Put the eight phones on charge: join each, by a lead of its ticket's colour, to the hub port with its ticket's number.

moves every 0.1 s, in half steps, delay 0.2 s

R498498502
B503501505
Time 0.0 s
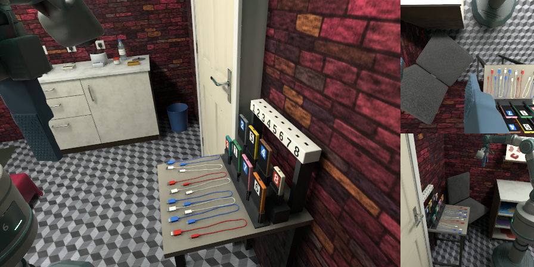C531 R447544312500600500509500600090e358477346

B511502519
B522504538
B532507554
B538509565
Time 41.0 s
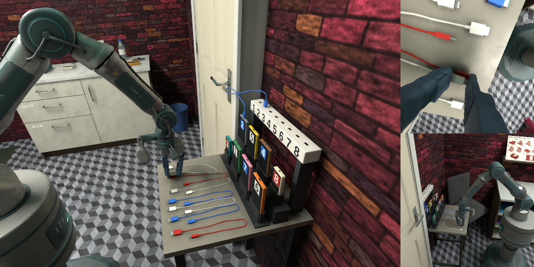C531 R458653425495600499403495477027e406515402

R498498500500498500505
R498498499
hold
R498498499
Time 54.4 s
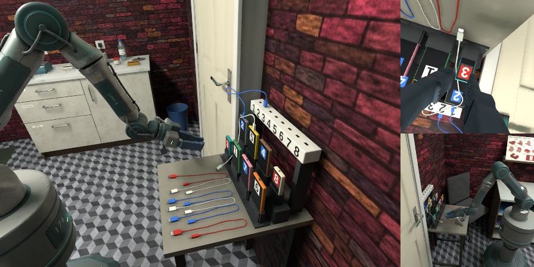C531 R495627441586548517478503598024e400512409

R538550475489484553500
R542558486496480553500
R545566490503478547500
R537564496504484531500
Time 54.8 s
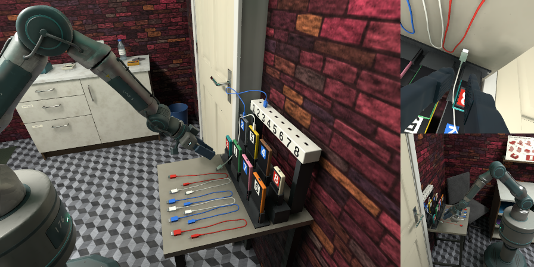C531 R503637437563575518468504595024e404514403

R529550503
R512526507502498501500
hold
hold
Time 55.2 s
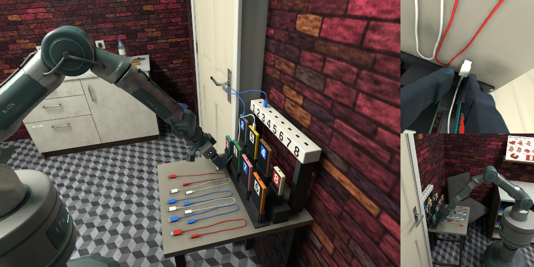C531 R511650437547585524460496591024e416527400

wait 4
R498498499
hold
hold
R504508502502508510500
R509516504506512518500
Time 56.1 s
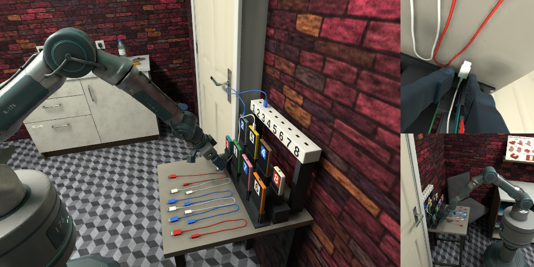C531 R511650437547585525460496591024e417527400

R511522504505510515500
R508516503
R502508501
R500502500500500500500
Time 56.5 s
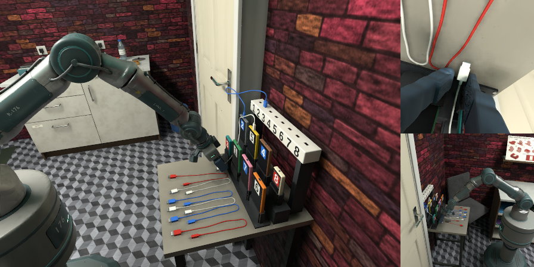C531 R513653438542588524466491593024e419531400

R501500496
R502500494
R502502494
R499504496
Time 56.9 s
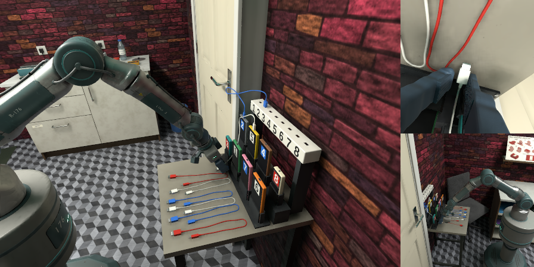C531 R513654438541588524466490594024e420532401

R499506496
hold
R499506497500500500477
hold
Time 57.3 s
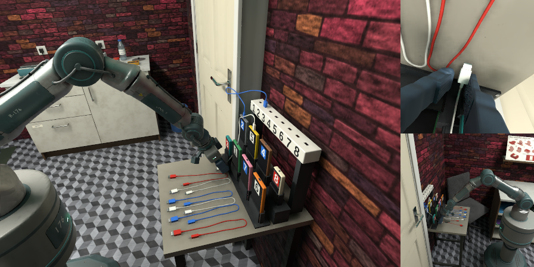C531 R513654438541588524466490593024e420533400

hold
R499506496498500499500
hold
R499506497
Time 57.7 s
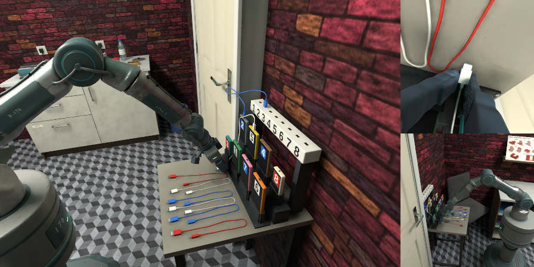C531 R513654438541588525466490593015e420533400

hold
hold
R487482487497500501500
R472462478494496506500
R456450468479470512500
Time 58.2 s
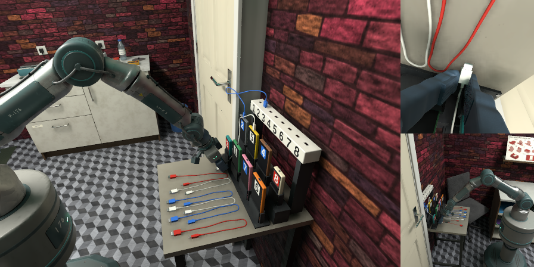C531 R514654438541588524466490594014e420533400

R446458462462442518500
R449470461455422520500
R456472465457414522500
R460468464463410525500
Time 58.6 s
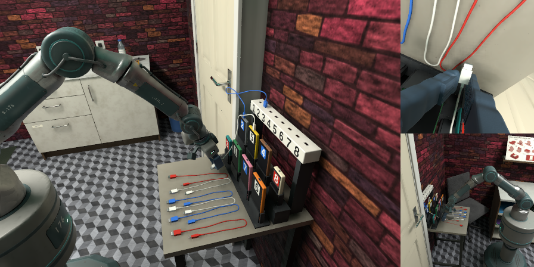C531 R506647432531593519449500586014e416526398

R463454458468414525500
R480424450481444496500
R502396445496476460500
R521376444511496429500
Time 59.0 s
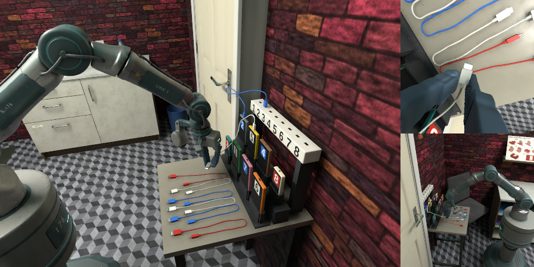C531 R498641425509599505409506542014e416525398

R533372448518498415500
R541372452521498411500
R543368453521500408500
R545366459524502409500
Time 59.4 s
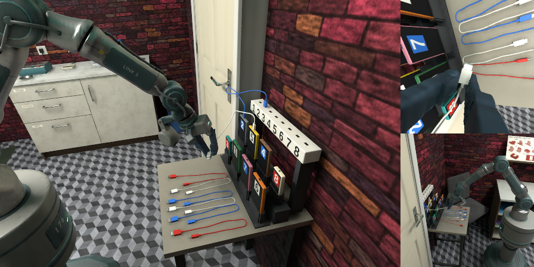C531 R503616413553584512418547534014e394501386

R553368466529502411500
R572388486547504423500
R590416507566506441500
R604454522582508474500
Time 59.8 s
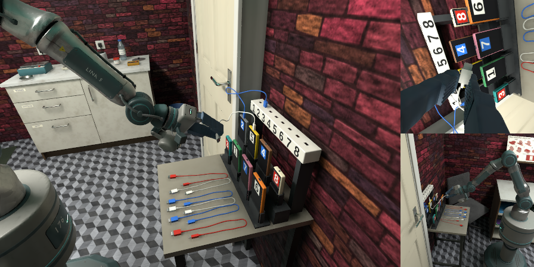C531 R512590406591536522458578546014e391498381

R609480526591510502500
R611494526596510519500
R611498525593510525500
R613500525573506520500
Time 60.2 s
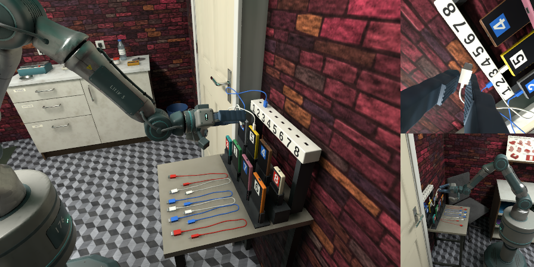C531 R533582409596509527472545585014e406510383

R614502526547504513500
R597506522523502507500
R570506517
R534502511
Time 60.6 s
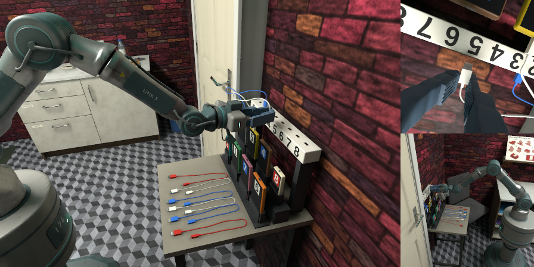C531 R552582413596509527473503596014e414519385

hold
hold
hold
R500498500
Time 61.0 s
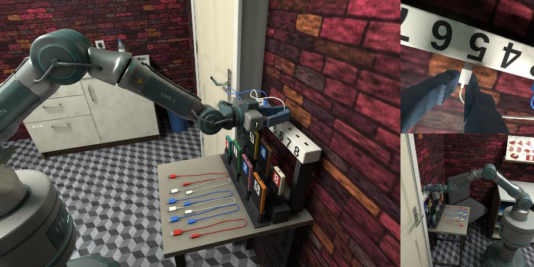C531 R562583416596509527473499596014e419526386

R500498500
R501500502502496499500
R501502504
R501504502500496498500
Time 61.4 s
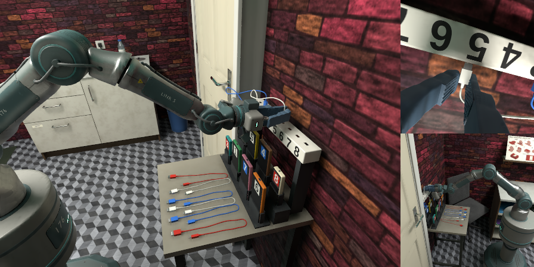C531 R562583416596509528472498596014e420527386

R498506501
R496510499
R496516499
R498520500
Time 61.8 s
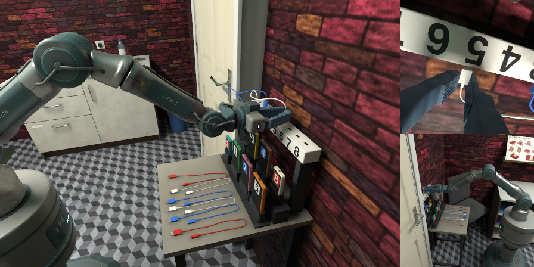C531 R563584416595508529471499596014e421528385

R498526500
R498532499
R498534499
hold
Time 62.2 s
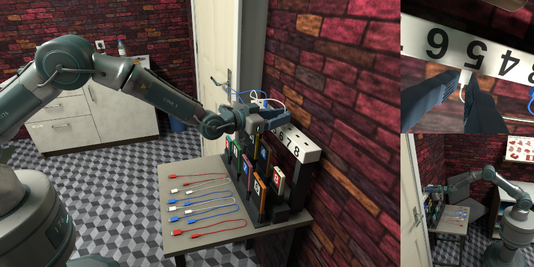C531 R562585416595506529471499596014e422529385

R498520499
R498510499500500506500
R498502499
R498496499
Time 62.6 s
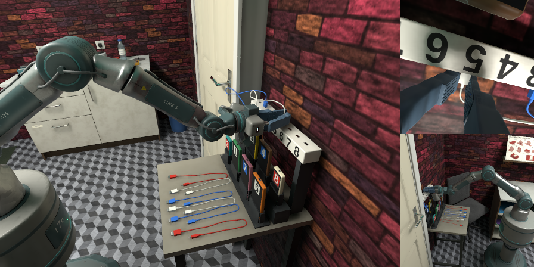C531 R562586416595506529471499596014e422530386

R498492499
hold
hold
hold
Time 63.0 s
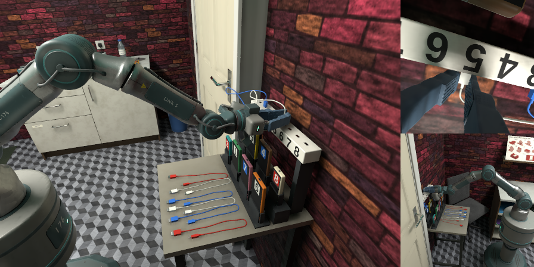C531 R562586416595508529471499596014e421529386

R498496500
R498500500500500500510
R500502500500500500506
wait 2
R493498496
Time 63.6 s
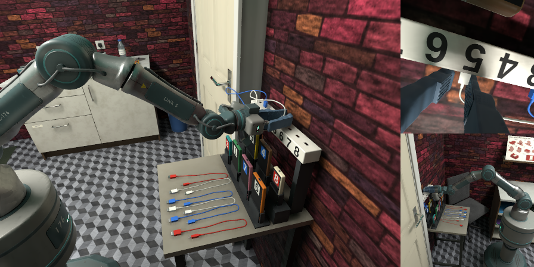C531 R563587416595508529471498596024e422529386

R467494490
R436490482
R400484471
R377482464
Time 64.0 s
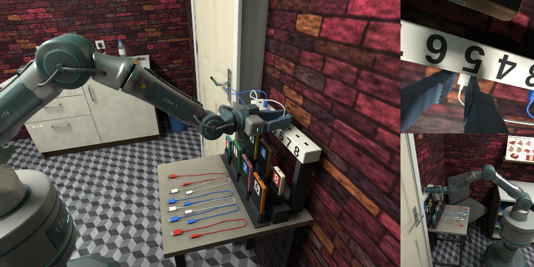C531 R561587416595508529471498596020e421528385

R363494463
R361512469495498503515
R377540483470498515500
R396560496441494530500
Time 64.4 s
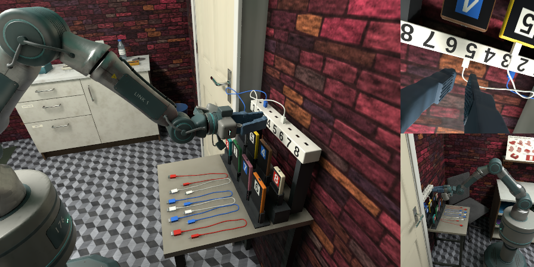C531 R535585408595508529471498596020e406510381

R410576507421488541500
R417582509416482547500
R423582510422474549500
R427576510431468548500
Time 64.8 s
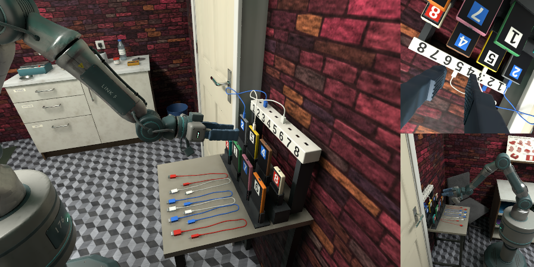C531 R517595407591533525466524591035e397502382

R428576509437462550500
R423578511439454555500
R417582509441448558500
R413582512447440559500
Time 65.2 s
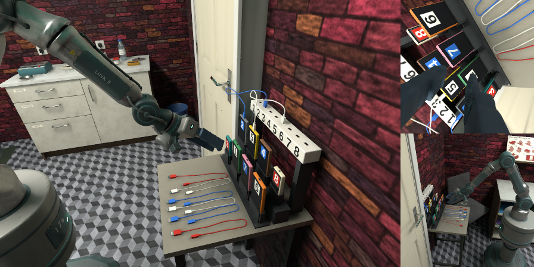C531 R501614409566574515433548557035e392499385

R413580510457436562500
R412580511466432564500
R418582509477440559500
R426588508488452547500
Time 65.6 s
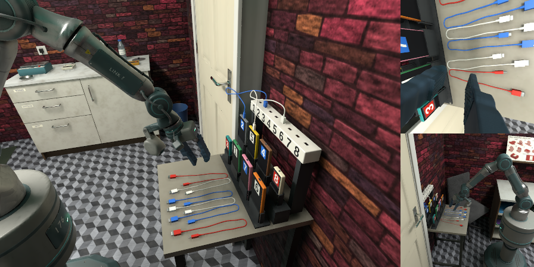C531 R484630411526596505404526507035e400506390

R446584507494470530500
R469574503
R488548499500496502500
R496522499
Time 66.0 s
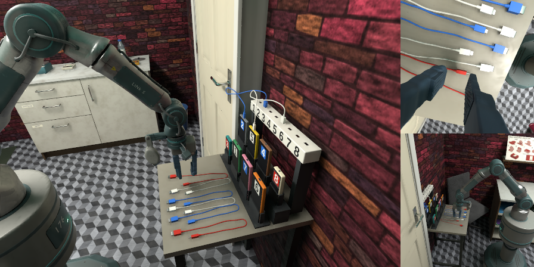C531 R472645413498600499402498478035e408514394

hold
hold
hold
R499506498
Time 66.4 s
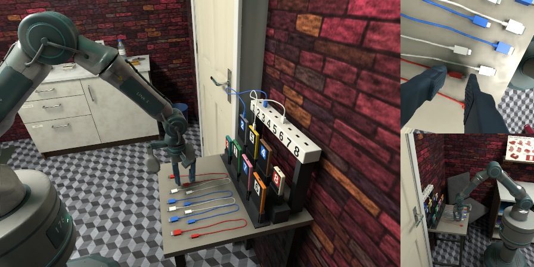C531 R471652413497600499403497476035e410517395

R499516498
R496520499502498500500
R498516500
R498512500
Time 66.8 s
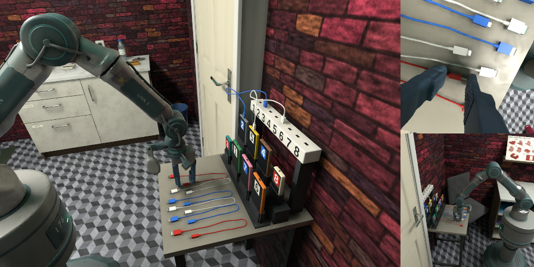C531 R471654413497600499403497476035e411518395

R498508499
R498506499
R498506500500500500491
hold
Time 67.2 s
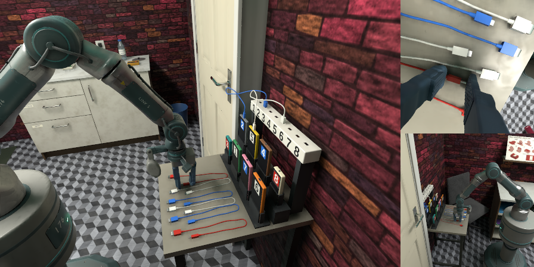C531 R471656413498600500403498475035e412520395

hold
hold
R499502498
R503488486500490500500
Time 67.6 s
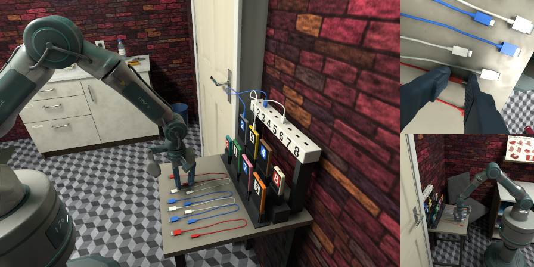C531 R471656413498600500403498475030e412520395

R510474469500480500500
R518474445500472500500
R523488430500472500500
R518504447500478500500
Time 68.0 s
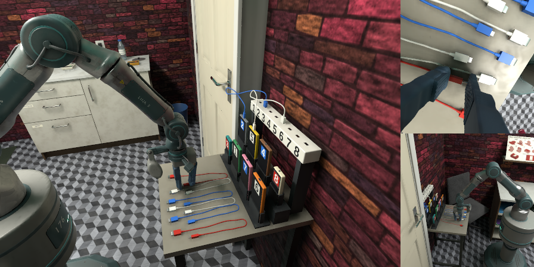C531 R473653408498600500407498464030e412518392

R509510480500488500500
hold
R498500504498498499510
R497498501500500500505
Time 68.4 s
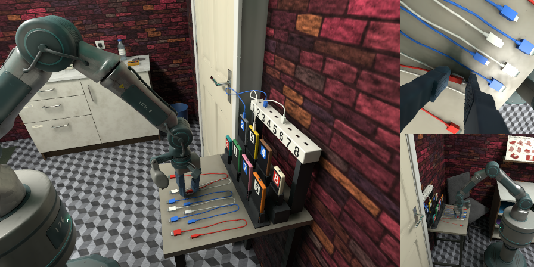C531 R476654401497600500411497455030e414519388

hold
R498498499
hold
hold
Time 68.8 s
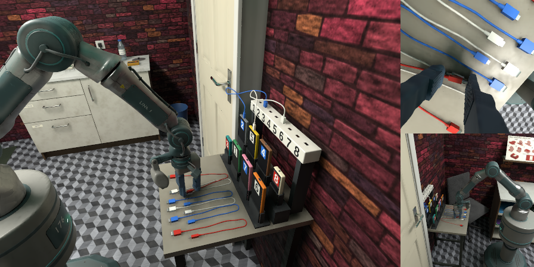C531 R476655401497600499411497455035e414520389

R500496500500502500500
R502482501500514500500
R506470505499530502500
R509474509501558503500
R509488510501584507500
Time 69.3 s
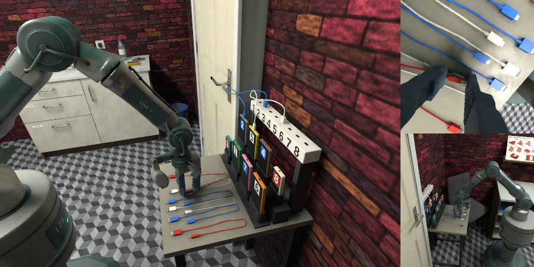C531 R476653401497600500408497460035e413519389

R510498509504598507500
R511498509505602509500
R511498509504602508500
R511498510504602507483
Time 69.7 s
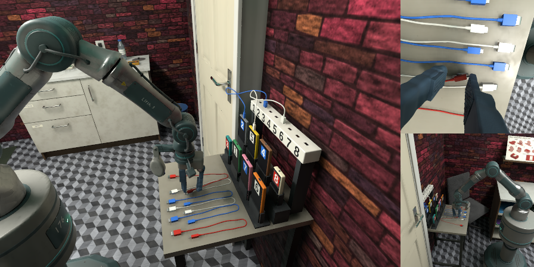C531 R478651403494600503400494507035e414520388

R511496510503598507500
R511496510503592508500
R510498507503580506500
R508498506502566504500
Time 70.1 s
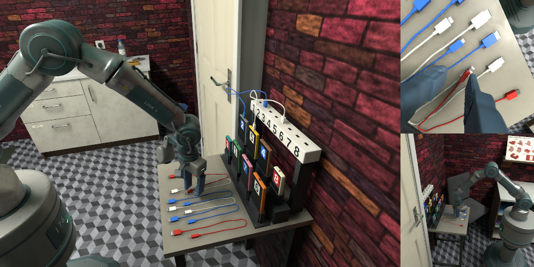C531 R481651405493599510429488570030e416521387

R502498504501540503500
hold
R498498499
hold
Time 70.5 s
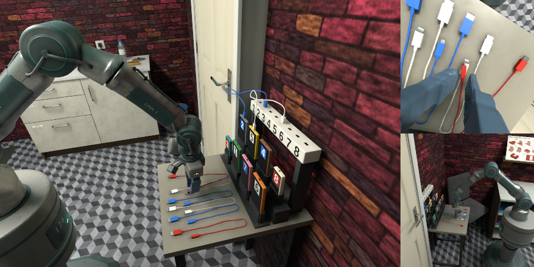C531 R482651407495599514468485594018e416522386

hold
R497506501501498498500
R497516501503496499500
R497522501
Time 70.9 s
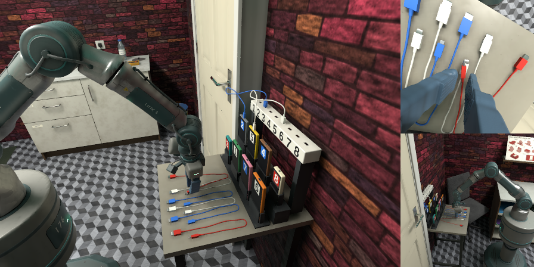C531 R482651406495599514469485594018e416522386

R500522500500498500500
R500518500
R498514499
R498508499
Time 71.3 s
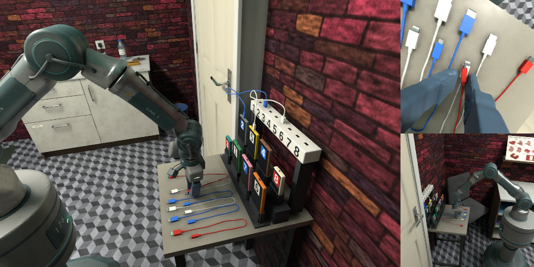C531 R482655407495599515467484593018e418524386

R498504499500500500482
hold
hold
hold
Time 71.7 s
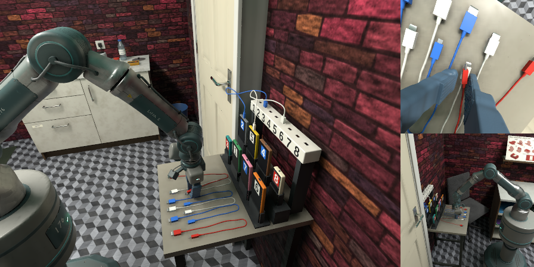C531 R483656407495599515467484593016e419525386

hold
hold
R504478502498498499500
R510452506497490497500
